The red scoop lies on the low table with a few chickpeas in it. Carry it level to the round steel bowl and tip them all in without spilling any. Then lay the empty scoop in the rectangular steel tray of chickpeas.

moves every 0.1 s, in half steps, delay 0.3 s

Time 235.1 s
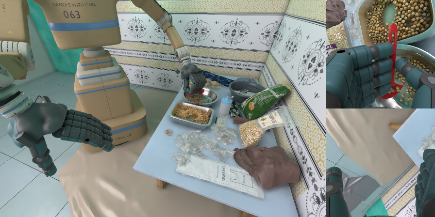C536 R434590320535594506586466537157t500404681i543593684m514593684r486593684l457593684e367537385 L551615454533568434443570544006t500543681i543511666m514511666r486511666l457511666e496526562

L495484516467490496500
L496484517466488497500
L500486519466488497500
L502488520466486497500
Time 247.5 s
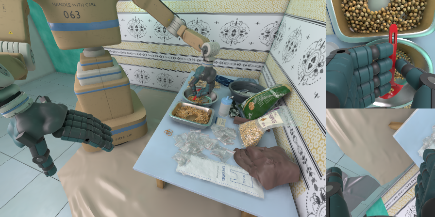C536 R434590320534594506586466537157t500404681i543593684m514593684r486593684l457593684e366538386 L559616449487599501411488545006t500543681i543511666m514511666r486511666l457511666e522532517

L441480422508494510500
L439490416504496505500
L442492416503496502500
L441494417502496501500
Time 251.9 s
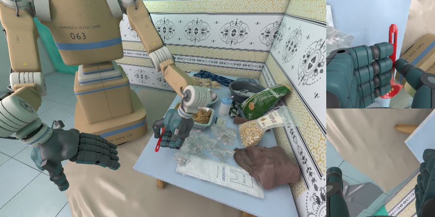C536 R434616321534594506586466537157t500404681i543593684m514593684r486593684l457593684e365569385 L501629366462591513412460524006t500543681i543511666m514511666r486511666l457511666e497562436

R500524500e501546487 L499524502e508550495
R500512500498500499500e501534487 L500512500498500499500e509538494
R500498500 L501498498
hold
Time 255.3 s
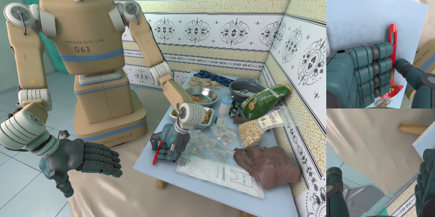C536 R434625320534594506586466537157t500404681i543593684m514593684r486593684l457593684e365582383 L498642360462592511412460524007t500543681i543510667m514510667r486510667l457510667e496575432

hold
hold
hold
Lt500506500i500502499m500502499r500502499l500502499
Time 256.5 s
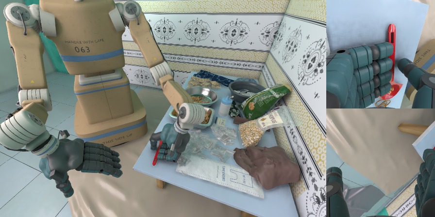C536 R434625320534594506586466537157t500404681i543593684m514593684r486593684l457593684e365582383 L498642360462592511412460524014t500551682i543511666m514511666r486511666l457511666e496575432

Lt500505499
Lt500505499
Lt500505499
hold
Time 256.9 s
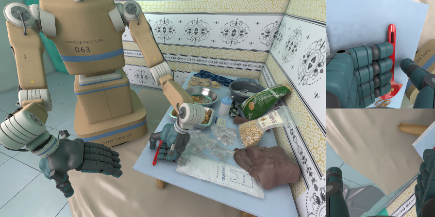C536 R434625320534594506586466537157t500404681i543593684m514593684r486593684l457593684e365582383 L498642360462592511412460524020t500556681i543511666m514511666r486511666l457511666e496575432

hold
hold
L499490502t500501500
L501484503
L501472506
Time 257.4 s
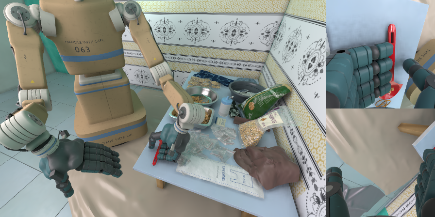C536 R434625320534594506586466537157t500404681i543593684m514593684r486593684l457593684e365582383 L498642360462592511412460524024t500561680i543511666m514511666r486511666l457511666e496575432

L504462509501500498500
L509454515498500492500
L515454521496500483500
L521464530493500477500
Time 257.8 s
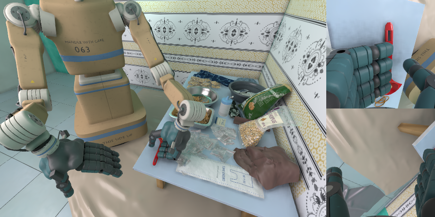C536 R434625320534594506586466537157t500404681i543593684m514593684r486593684l457593684e365582383 L498637361462592511411461524024t500561680i543511666m514511666r486511666l457511666e497575433

L525474535493500474500
L529484540493500474500
L534488540495500478500
L533496538499500487500
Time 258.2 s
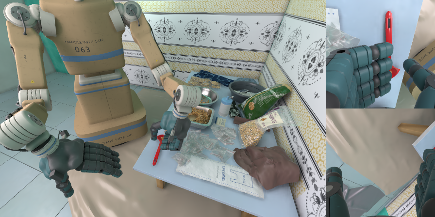C536 R434625320534594506586466537157t500404681i543593684m514593684r486593684l457593684e365582383 L503629367478597506406477526024t500561680i543511666m514511666r486511666l457511666e498581442

L526500531500500496500
L517500522
L510498514
L504496505
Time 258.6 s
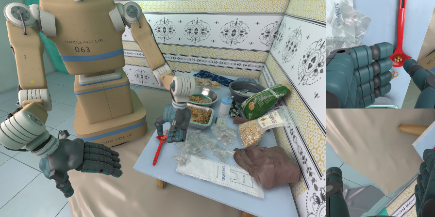C536 R434625320534594506586466537157t500404681i543593684m514593684r486593684l457593684e365582383 L510629374488599504404488526024t500561680i543511666m514511666r486511666l457511666e500585450

hold
L499496502
hold
hold
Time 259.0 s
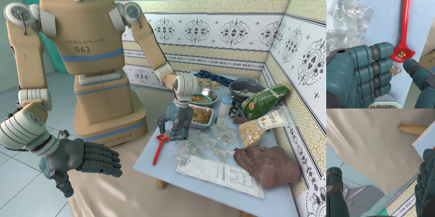C536 R434625320534594506586466537157t500404681i543593684m514593684r486593684l457593684e365582383 L512629376488599504404487526024t500561680i543511666m514511666r486511666l457511666e501585452

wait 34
R507496504
R517496511
R534498517
R549500524
R565500532
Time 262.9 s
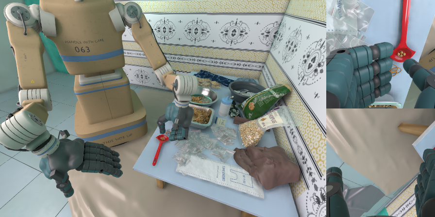C536 R435625321534594506586466537157t500404681i543593684m514593684r486593684l457593684e366582383 L512629376488599504404487526024t500561680i543511666m514511666r486511666l457511666e501585452

R573504537
R579508541
R577514539
R578520538
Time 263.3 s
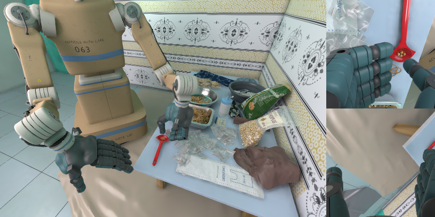C536 R447626326534594506586466537157t500404681i543593684m514593684r486593684l457593684e377582387 L512629376488599504404487526024t500561680i543511666m514511666r486511666l457511666e501585452

R572526536
R561530531
R544528524
R525524516
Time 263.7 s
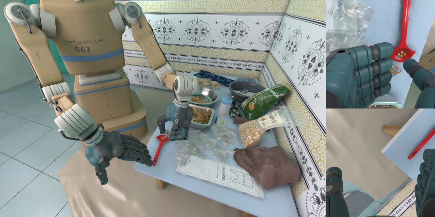C536 R465630335534594506587466537157t500404681i543593684m514593684r486593684l457593684e389580393 L512629376488599504404487526024t500561680i543511666m514511666r486511666l457511666e501585452

R510516506
R501506503
hold
hold
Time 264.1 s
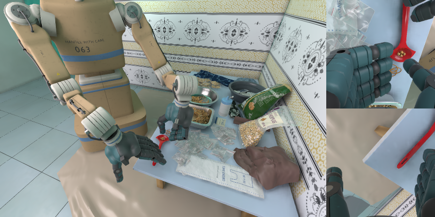C536 R473637339534594506587466537157t500404681i543593684m514593684r486593684l457593684e393579395 L512629376488599504404487526024t500561680i543511666m514511666r486511666l457511666e501585452

hold
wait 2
R497496501
hold
R497496501
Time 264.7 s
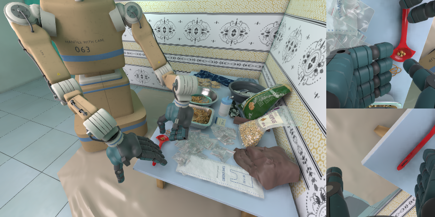C536 R473638339534594506586466537157t500404681i543593684m514593684r486593684l457593684e393579395 L512629376488599504404487526024t500561680i543511666m514511666r486511666l457511666e501585452

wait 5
R499498502
R499504502498500499500
R501506503
R499508502
R499508502
R497508501
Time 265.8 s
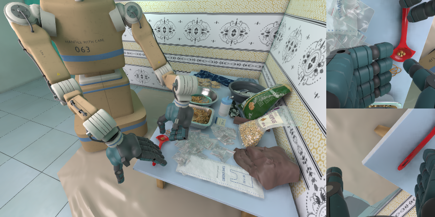C536 R473639339535594505586466537157t500404681i543593684m514593684r486593684l457593684e393579396 L512629376488599504404487526024t500561680i543511666m514511666r486511666l457511666e501585452

R499506502
R499506502
R499504502
R499504502
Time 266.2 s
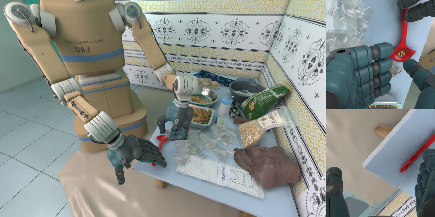C536 R473641339535594505586466538157t500404681i543593684m514593684r486593684l457593684e393579396 L512629376488599504404487526024t500561680i543511666m514511666r486511666l457511666e501585452

R497504501
R496506502
R496506502
R497496501
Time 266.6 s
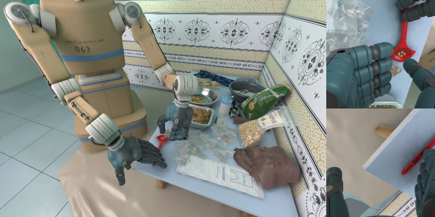C536 R474643339535594505586466537157t500404681i543593684m514593684r486593684l457593684e393579395 L512629376488599504404487526024t500561680i543511666m514511666r486511666l457511666e501585452

hold
R499494502
hold
hold
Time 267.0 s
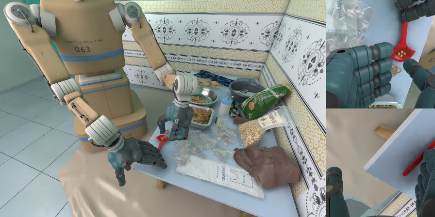C536 R473644339535593506586465537157t500404681i543594683m514594683r486594683l457594683e392579395 L512629376488599504404487526024t500561680i543511666m514511666r486511666l457511666e501585452

hold
Ri500499500
hold
R498498503
R498500503
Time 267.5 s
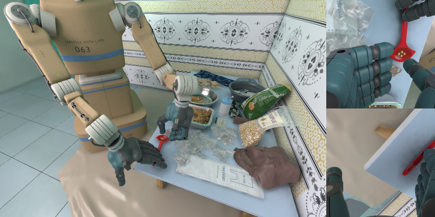C536 R473643339535594505586466537157t500404681i543594683m514594683r486594683l457594683e392579395 L512629376488599504404487526024t500561680i543511666m514511666r486511666l457511666e501585452

R499502502
R499504502
hold
hold
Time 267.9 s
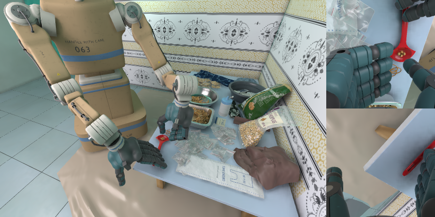C536 R473644339535593505586465537157t500404681i543593683m514593683r486593683l457593683e392579395 L512629376488599504404487526024t500561680i543511666m514511666r486511666l457511666e501585452

hold
hold
hold
R497502501
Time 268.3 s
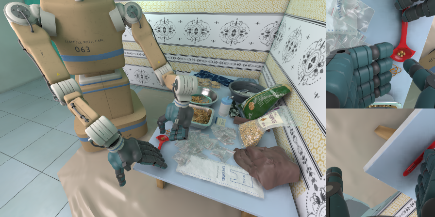C536 R474644339536593506586465537157t500404681i543594683m514594683r486594683l457594683e392579395 L512629376488599504404487526024t500561680i543511666m514511666r486511666l457511666e501585452

Ri500498501
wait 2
Ri500497501 L502496501
L506498499
R499502502 L510504495498500499500
Ri500496502 L514510492
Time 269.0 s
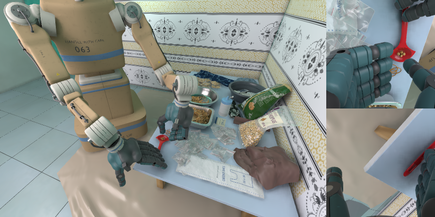C536 R473644339536593506586464537157t500404681i543594683m514594683r486594683l457594683e392579395 L512629376488599504404487526024t500561680i543511666m514511666r486511666l457511666e501585452

L513516494499502497500
L509520496
L503518499
Ri500495502 L500512500498500499500
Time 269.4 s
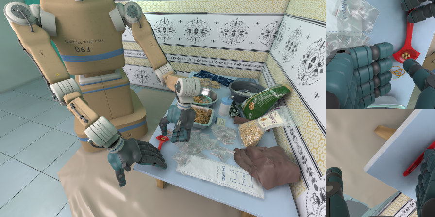C536 R474644339536593507586464537157t500404681i543594683m514594683r486594683l457594683e392579395 L515632375489599504404488527024t500561680i543511666m514511666r486511666l457511666e502584451

hold
L499498502
hold
hold
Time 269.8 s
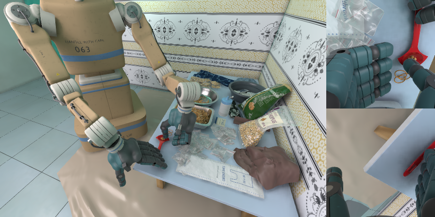C536 R474644339536593507586464537157t500404681i543594683m514594683r486594683l457594683e392579395 L515636374489599503404489527024t500561680i543511666m514511666r486511666l457511666e501585451

hold
Ri500494502
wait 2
L499500502499500497500
L499504502
L497504501
L498502499
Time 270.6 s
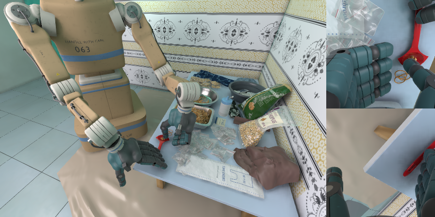C536 R474644339536593507586464537157t500404681i543594683m514594683r486594683l457594683e392579395 L515636374490599503404490527024t500561680i543511666m514511666r486511666l457511666e501585452

L500502500
Ri500494502 L499502502t500501500
L499502502
L499502502t500502500
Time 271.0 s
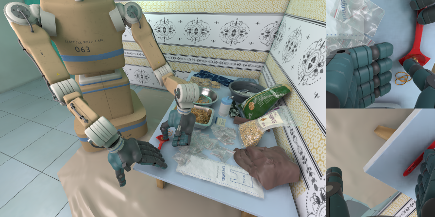C536 R474644339536593507586464537157t500404681i543594683m514594683r486594683l457594683e392579395 L515637374490599503404490527025t500561680i543511666m514511666r486511666l457511666e500585452

Lt500501501
L499494502t500500501
Ri500493503 Lt500499501
Lt500497500
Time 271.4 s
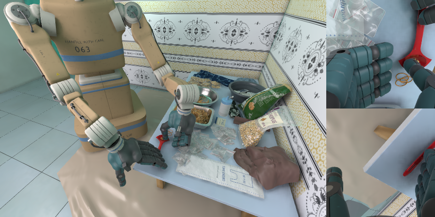C536 R474644339536593507586464537157t500404681i543594683m514594683r486594683l457594683e392579395 L515638374490599503404490527026t500563680i543511666m514511666r486511666l457511666e500585452

Lt500496500
Lt500495500
hold
Ri500492503
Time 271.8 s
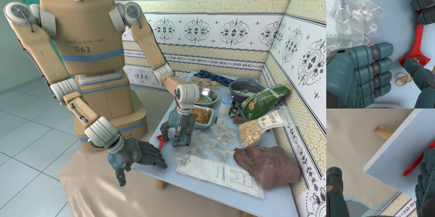C536 R474644339536593507586464537157t500404681i543594683m514594683r486594683l457594683e392579395 L515638374490599503404490527025t500562681i543511666m514511666r486511666l457511666e500585452

Lt500497499
Lt500499499
Lt500500499
R496502502 Lt500501499
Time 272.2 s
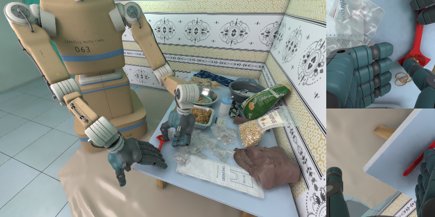C536 R474644339536593507586464537157t500404681i543594683m514594683r486594683l457594683e392579395 L515638374490599503404490527024t500561681i543511666m514511666r486511666l457511666e500585452

Lt500501500
Lt500501501
Lt500498501
Ri500491503 Lt500498501
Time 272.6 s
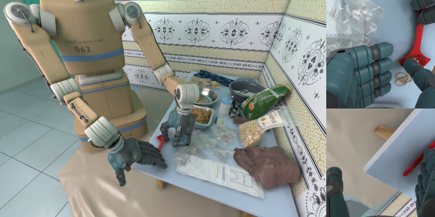C536 R474644339536593506586464537157t500404681i543594683m514594683r486594683l457594683e392579395 L515638374490599503404490527026t500562680i543511666m514511666r486511666l457511666e500585452

Lt500498501
hold
hold
hold
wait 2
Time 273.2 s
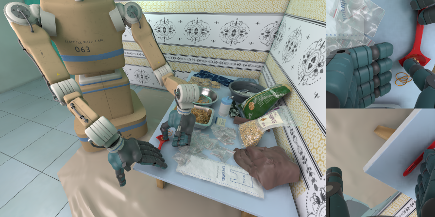C536 R474644339536593506586464537157t500404681i543594683m514594683r486594683l457594683e392579395 L515638374490599503404490527025t500562681i543511666m514511666r486511666l457511666e500585452

hold
Lt500499499
hold
Ri500491504 Lt500500499
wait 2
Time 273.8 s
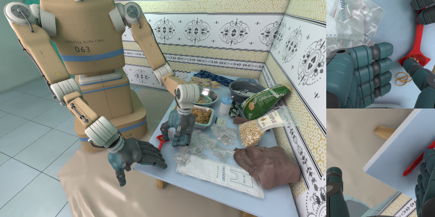C536 R474644339536593506586464537157t500404681i543594683m514594683r486594683l457594683e392579395 L515638374490599503404490527025t500561680i543511666m514511666r486511666l457511666e500585452

hold
Lt500499500
Lt500499501
Lt500498501
hold
Lt500498501
hold
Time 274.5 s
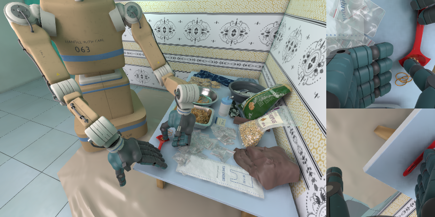C536 R474644339536593506586464537157t500404681i543594683m514594683r486594683l457594683e392579395 L515638374490599503404490527025t500562680i543511666m514511666r486511666l457511666e500585452

Ri500490504 Lt500499501
hold
Lt500499500
Lt500500499
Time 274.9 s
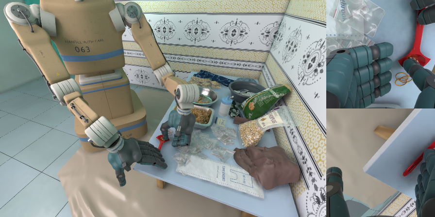C536 R474644339536593506586464537157t500404681i543594683m514594683r486594683l457594683e392579395 L515638374490599503404490527025t500561681i543511666m514511666r486511666l457511666e500585452

Lt500501498
Lt500502498
hold
hold
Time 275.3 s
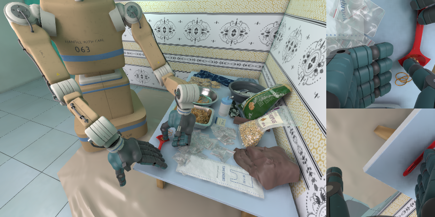C536 R474644339536593506586464537157t500404681i543594683m514594683r486594683l457594683e392579395 L515638374490599503404490527025t500561681i543511666m514511666r486511666l457511666e500585452

L497498501498500499500t500499501
L496498502
L496496502499500497500
L496496502t500498501
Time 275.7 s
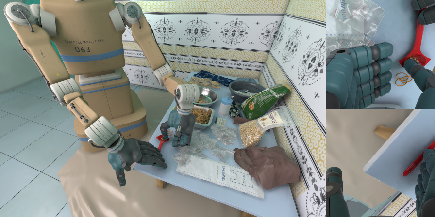C536 R474644339536593507586464537157t500404681i543594683m514594683r486594683l457594683e392579395 L515638374490600503404490527026t500563679i543511666m514511666r486511666l457511666e500586452

L496496502499500497500t500498501
L496496502499500497500t500498501
L493498503499500497500
Ri500489503 L493498503499500497500t500499501
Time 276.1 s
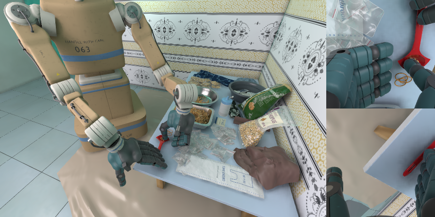C536 R474644339536593506586464537157t500404681i543594683m514594683r486594683l457594683e392579395 L515638374492600502404491527025t500562680i543511666m514511666r486511666l457511666e499586452

L496500502
Lt500502500
Lt500503499
Lt500504499
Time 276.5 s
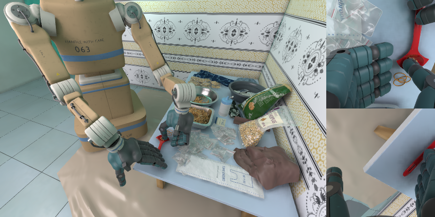C536 R474644339536593507586464537157t500404681i543593684m514593684r486593684l457593684e392579395 L514637375493600502404493527023t500560681i543511666m514511666r486511666l457511666e498587453

hold
hold
Ri500490503
Lt500500499
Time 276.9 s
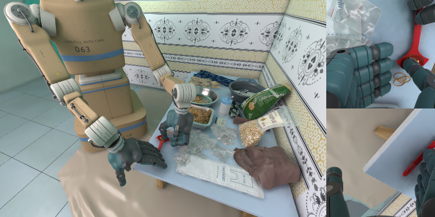C536 R474644339536593507586464537157t500404681i543593684m514593684r486593684l457593684e392579395 L514638375493600502404492527026t500563680i543511666m514511666r486511666l457511666e498587453

Lt500498500
Lt500496500
Lt500496501
Lt500497501
hold
Lt500498501
Ri500491504 Lt500498501
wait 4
Lt500498500
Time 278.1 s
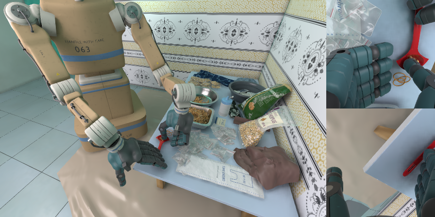C536 R474644339536593507586464537157t500404681i543593684m514593684r486593684l457593684e392579395 L514637375492600502404492527025t500561681i543511666m514511666r486511666l457511666e498587453

hold
Ri500490503 Lt500498499
Lt500499499
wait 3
Ri500491503 Lt500499501
hold
Lt500498501
Lt500499501
hold
Lt500499501
hold
hold
Lt500499500
hold
Lt500499499
Lt500500499
hold
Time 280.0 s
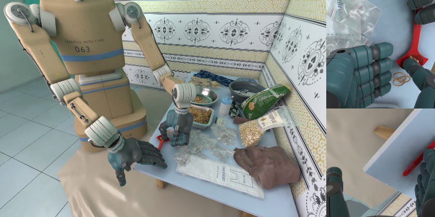C536 R474644339536593507586464537157t500404681i543593684m514593684r486593684l457593684e392579395 L514638375493600502404492527025t500562680i543511666m514511666r486511666l457511666e498587453

Lt500501499
hold
L497498501498502496500t500500501
L494500501
L494500501t500498501
L494500501t500498501
L494502501t500499501
L494502501
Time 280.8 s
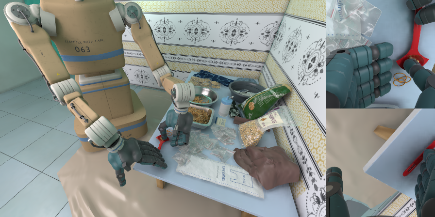C536 R474644339536593506586464537157t500404681i543593684m514593684r486593684l457593684e392579395 L514637375493600501404493527025t500562680i543511666m514511666r486511666l457511666e498587453

L494502501
L494502501t500502500
Lt500503500
Lt500505499
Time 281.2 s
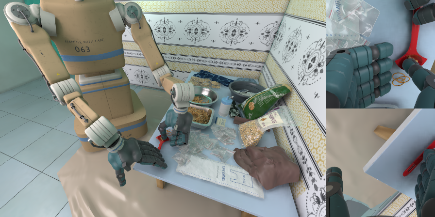C536 R474644339536593507586464537157t500404681i543593684m514593684r486593684l457593684e392579395 L513637375493600502404493528023t500560681i543511666m514511666r486511666l457511666e498587453

Lt500506499
hold
Lt500503500
Lt500500501
